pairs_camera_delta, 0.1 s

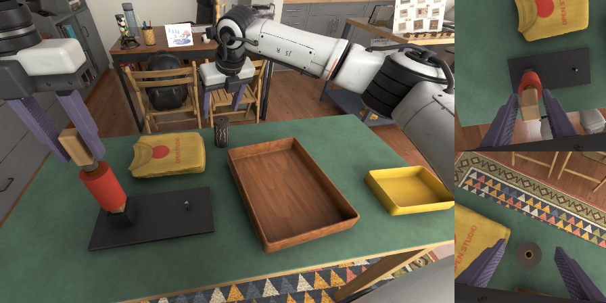R -22 -129 631, -15 44 89, 91 -28 30, 86. L -246 0 347, 0 73 68, 99 -11 12, 42. Base. Head -22 43. Camera 472, 0 -73 -69

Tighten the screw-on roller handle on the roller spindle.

R: position x=+0 y=+0 z=+0 | L: position x=+0 y=+0 z=+0 rotation rx=+0.0 ry=-1.4 rz=-1.3 | base forward=+0 left=+0 turn_left=+0.0
